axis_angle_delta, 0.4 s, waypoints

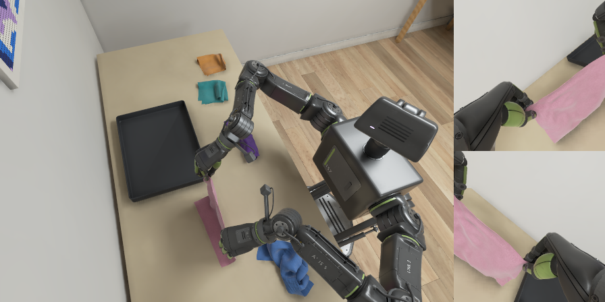R 540 -139 989, 16 8 -98, 98 13 17, 0, tips 13 39 125, 20 50 125, 4 49 125, -13 47 122, -27 49 110. L 542 90 994, 16 -9 -98, -98 14 -17, 0, tips 16 -42 125, 22 -54 126, 4 -46 125, -13 -47 122, -28 -49 110. Base. Camera 618 275 1835, -18 -49 -85, -94 33 0

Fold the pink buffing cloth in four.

right position: -3.1 0.0 -2.6; rotation: 0.49 -0.87 -0.02 0.7; gripper: 0.0; thumb: 0.3 2.0 -0.7; index: -0.1 -1.2 -0.4; middle: 0.1 -0.4 -0.2; ring: 0.0 0.0 0.0; little: 0.0 0.1 0.0
left position: -3.1 -0.1 -2.6; rotation: -0.03 -1.00 0.00 0.7; thumb: 0.1 -2.0 -0.8; index: -0.2 1.2 -0.5; middle: 0.1 0.4 -0.2; ring: 0.0 0.0 0.0; little: 0.0 -0.1 -0.1
base: 0.0 0.0 0.0
